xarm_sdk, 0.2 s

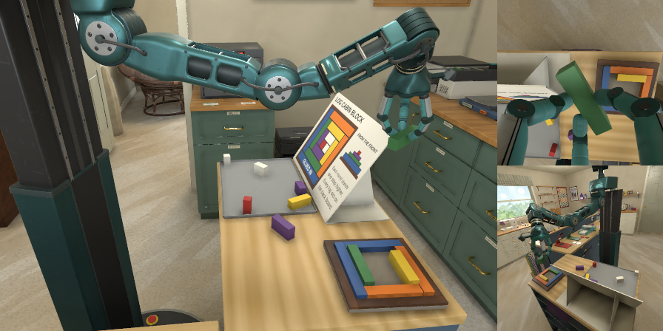R 692 135 301, 10 8 -99, -22 -97 -10, 26, tips 0 -18 152, 23 14 153, -16 9 152. Base. Camera 476 -660 589, -16 87 -46, 98 18 0
arm.set_servo_cartesian([692.5, 134.9, 300.9, -174.2, -4.6, -13.5])
arm.set_gripper_position(149)
arm.move_thumb(0.0, -18.3, 152.4)
arm.move_index(23.4, 13.5, 152.8)
arm.move_middle(-15.8, 9.1, 151.9)
base.move(0.0, 0.0, 0.0)

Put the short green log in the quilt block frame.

arm.set_servo_cartesian([709.5, 97.1, 250.3, -174.8, -4.8, -26.6])
arm.set_gripper_position(62)
arm.move_thumb(0.0, -16.2, 151.2)
arm.move_index(16.7, 8.7, 150.1)
arm.move_middle(-12.8, 10.2, 150.9)
